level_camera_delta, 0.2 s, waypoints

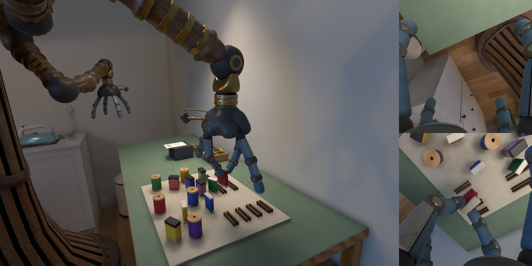R 57 239 542, -4 100 6, 82 0 57, 10, tips 0 -13 179, 124 0 173, 0 16 179, -125 0 173. L -551 156 1276, 0 100 0, 70 0 -71, 195, tips 0 110 179, 110 0 179, 0 -110 179, -110 0 179. Base. Camera 409, -1 24 97, 100 5 0

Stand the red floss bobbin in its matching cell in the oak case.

R500500550500498499490t500505497i500500500m500493496r501500500 L500500501500500500500 B500500500
